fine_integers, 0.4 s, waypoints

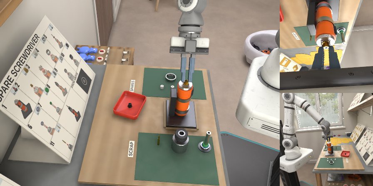R 342 279 189, -22 53 -82, -93 -37 0, 10. Camera 201 911 734, 31 -65 -70, -90 -43 1
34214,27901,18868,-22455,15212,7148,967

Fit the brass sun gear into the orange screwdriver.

34217,27885,18709,-22432,15199,7173,2067
